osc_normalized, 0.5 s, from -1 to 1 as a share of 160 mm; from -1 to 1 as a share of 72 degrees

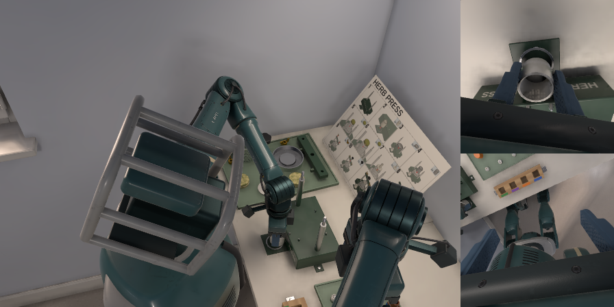R 327 -132 512, 0 0 -100, 0 -100 0, 110. L 284 279 42, 1 0 -100, 16 99 0, 42. Base. Camera 121 -436 1151, 3 69 -73, 100 -6 -1

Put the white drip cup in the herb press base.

[0.000, 0.000, 0.000, 0.000, 0.000, 0.000, -1.00, 0.000, 0.000, -0.016, 0.000, 0.000, 0.000, 0.45, 0.000, 0.000, 0.000]
